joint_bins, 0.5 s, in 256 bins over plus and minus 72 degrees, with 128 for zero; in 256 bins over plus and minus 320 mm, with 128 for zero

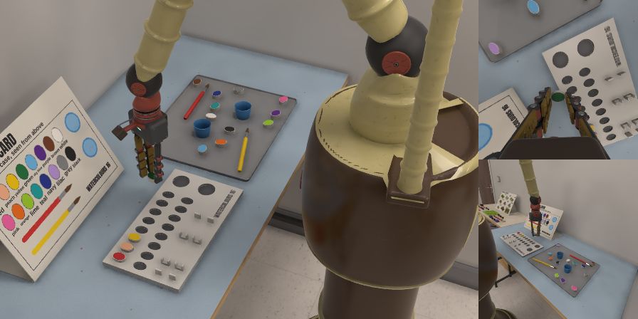R joints 0 34 40 84 -1 21 124, 579 -4 92, 1 -1 -100, -84 55 -1, 30. Torso joints 385. Base. Camera 63 1256 1284, 17 -74 -65, -97 -23 1

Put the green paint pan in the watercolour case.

107 133 129 124 127 126 114 51 128 128 128 128
